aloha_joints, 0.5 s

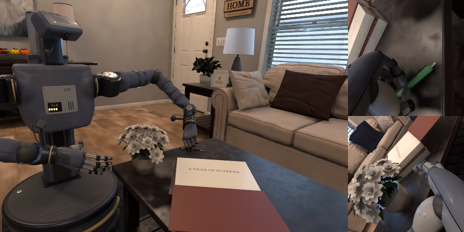R joints 86 41 -124 130 126 25 34, 350 67 129, -35 92 -17, 94 33 -13, 96, tips 15 -36 106, 21 129 108, 4 130 108, -13 131 104, -31 124 84. L joints 73 110 -104 100 139 -38 -105, 332 553 1, 24 17 -96, -58 82 0, 0, tips 17 -35 106, 19 -55 108, 6 -44 65, -9 -41 57, -21 -39 52. Torso joints 293. Camera 1105 -159 484, -76 58 -27, 60 80 4
[1.268, 1.915, -1.822, 1.737, 2.422, -0.663, -1.834, 0.00, 0.017, -0.035, 0.106, 0.019, -0.055, 0.108, 0.006, -0.044, 0.065, -0.009, -0.041, 0.057, -0.021, -0.039, 0.052, 1.506, 0.708, -2.164, 2.260, 2.201, 0.444, 0.597, 1.00, 0.015, -0.036, 0.106, 0.021, 0.129, 0.108, 0.004, 0.130, 0.108, -0.013, 0.131, 0.104, -0.031, 0.124, 0.084, 0.293]

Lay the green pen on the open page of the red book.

[1.238, 1.976, -1.679, 1.787, 2.357, -0.750, -1.721, 0.00, 0.018, -0.037, 0.105, 0.019, -0.053, 0.107, 0.006, -0.045, 0.065, -0.010, -0.043, 0.057, -0.021, -0.041, 0.052, 1.506, 0.707, -2.164, 2.260, 2.202, 0.444, 0.597, 1.00, 0.015, -0.036, 0.106, 0.021, 0.129, 0.108, 0.004, 0.131, 0.108, -0.013, 0.131, 0.104, -0.031, 0.125, 0.083, 0.293]
